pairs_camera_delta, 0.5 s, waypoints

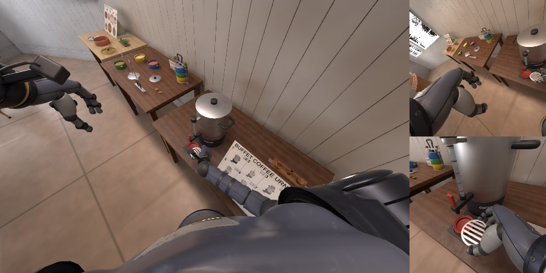R -47 97 835, -51 15 85, 58 -67 46, 48, tips 14 3 125, 15 87 125, 6 45 62, -10 42 56, -22 42 51. L -296 -48 355, 0 56 83, 17 82 -55, 47, tips 15 -16 125, 24 -78 126, 6 -78 126, -10 -40 66, -21 -39 59. Base. Camera 1585, 0 -56 -83

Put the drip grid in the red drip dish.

R: position x=-28 y=-27 z=+82 rotation rx=+0.0 ry=+1.7 rz=+2.5 grip=-15 thumb thumb_x=+1 thumb_y=+9 thumb_z=+0 index index_x=+0 index_y=-9 index_z=+0 middle middle_x=+0 middle_y=+0 middle_z=+0 ring ring_x=+0 ring_y=+0 ring_z=+1 little little_x=+1 little_y=-1 little_z=+1 | L: position x=+0 y=+0 z=+0 thumb thumb_x=+0 thumb_y=+0 thumb_z=+0 index index_x=+0 index_y=+0 index_z=+0 middle middle_x=+0 middle_y=+0 middle_z=+0 ring ring_x=+0 ring_y=+0 ring_z=+0 little little_x=+0 little_y=+0 little_z=+0 | base forward=+0 left=+0 turn_left=+0.0
